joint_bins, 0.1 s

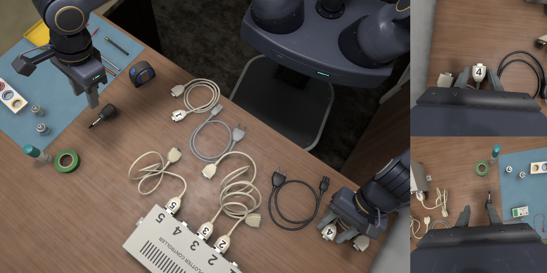R joints -10 41 -50 60 17 66 -16, 603 -421 205, 25 -7 -97, -26 -97 0, 39. L joints 3 44 -2 96 -37 12 12, 606 213 18, 49 -11 -86, -22 -98 1, 43. Torso joints 448. Camera 762 -58 771, -31 -15 -94, -43 90 0

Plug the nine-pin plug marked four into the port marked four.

128 128 128 128 128 128 128 90 126 129 126 128 129 128 130 49 128
